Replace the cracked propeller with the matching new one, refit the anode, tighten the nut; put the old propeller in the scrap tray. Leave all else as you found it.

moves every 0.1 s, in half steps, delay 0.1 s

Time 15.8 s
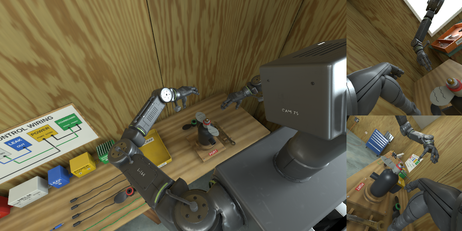C550 R564691417467594492409466477081t513489603i520589604m505590605r491533556l482532550e641629374 L508656404529593524428538442080t513510603i518411604m503410605r489410602l476412586e449627312

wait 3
R499496496
hold
R498496494
hold
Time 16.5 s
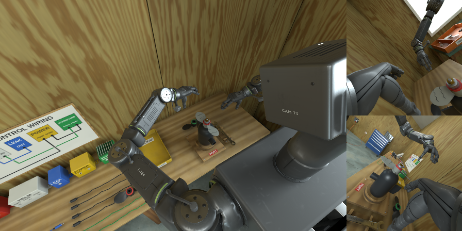C550 R564691416467594492409466477081t513489603i520589604m505590605r491533556l482532550e641628375 L508656404529593524428538442080t513510603i518411604m503410605r489410602l476412586e449627312

R499498496
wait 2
R492528489505490489500t500503501i500494501m500497500 L499528496499500498500t500497501i500503501m500503500r500503500l500502501
R483560480509482476500t500509501i500488501m500491500 L499552496t500492501i500509501m500509500r500509500l500506503
R477586475514474468500t500512501i500486501m500488500 L499550496t500488501i500512501m500512500r500512500l500508504
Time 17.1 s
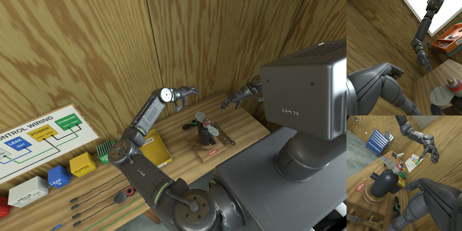C550 R564692416468594492409467476081t513490603i520587605m505589605r491533556l482532550e641629375 L508657404529593524428538442080t513510603i518411604m503411605r489411602l476413586e450627312

R474592474516472464500t500512500i500488500m500488500 L498528497t500488500i500512500m500512500r500512500
R474592474516470464500t500511500i500489500m500488500 Lt500489500i500511500m500512500r500512500l500506503
R476586473516472464500t500512500i500489500m500488500 Lt500489500i500511500m500512500r500512500l500509502
R483558480511480475500t500514500i500489500m500488500 Lt500487500i500511500m500512500r500512500l500514502
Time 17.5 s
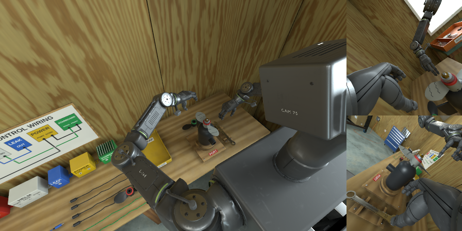C550 R561708412489599496410488459056t513504604i520571606m505574605r491533556l482532550e631634379 L507664404530593523428538441057t513496605i518427606m503426605r490426602l476421590e451631312

R492530489t500512500i500495500m500488500 Lt500488500i500511500m500512500r500512500l500513500
Rt500509500i500494500m500495500 Lt500490500m500510500r500507500l500511500
Rt500503500m500495500 Lt500497500i500506500m500505500r500505500l500504500
Rt500499500i500498500m500499500 Lt500497500i500504500m500503500r500503500l500505500
